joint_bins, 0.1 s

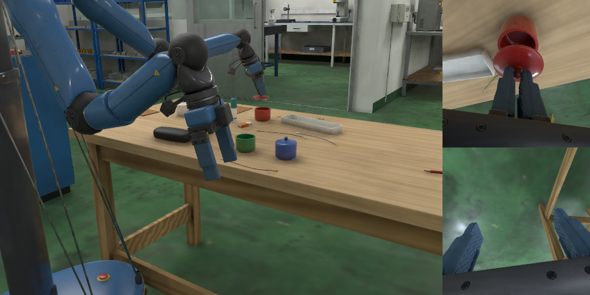R joints 32 23 100 3 -109 -9, 525 -486 150, 24 -10 -97, 37 93 0, 94. L joints 17 42 60 2 -80 -5, 725 406 118, 37 8 -93, -21 98 0, 10. Torso joints 676. Base. Camera 500 -1290 451, 3 95 -31, 100 -4 -3

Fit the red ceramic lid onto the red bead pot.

128 128 128 128 128 128 255 128 129 124 128 131 128 1 128 128 128 128
